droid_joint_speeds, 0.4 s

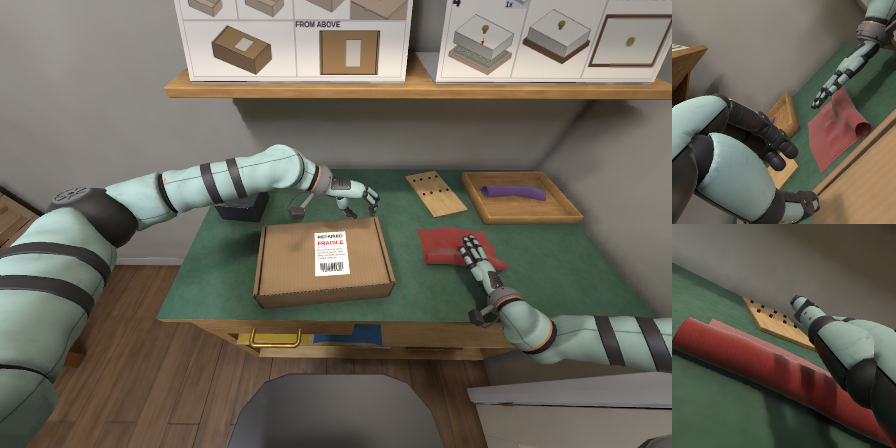R joints 46 87 -95 127 -27 -68 171, 422 -319 7, 52 27 -81, 85 -23 47, 24, tips 46 87 63, 23 119 84, 4 129 86. L joints 79 42 -69 92 126 -40 -33, 495 -62 144, 2 -39 -92, -3 92 -39, 29, tips 12 -19 104, 18 -60 105, 3 -60 105. Torso joints 221. Base. Head 0 43. Camera 154 -1 537, 62 0 -79, 0 -100 0

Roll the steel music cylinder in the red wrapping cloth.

[-0.38, -0.19, 0.32, -0.17, -0.13, 0.03, -0.04, 0.70, 0.000, 0.000, 0.000, 0.000, 0.000, 0.000, 0.000, 0.000, 0.000, 0.00, 0.00, 0.00, 0.00, 0.00, 0.00, 0.00, 0.64, 0.000, 0.000, 0.000, 0.000, 0.000, 0.000, 0.000, 0.000, 0.000, -0.001, 0.000, 0.000, 0.000, 0.00, 0.00]
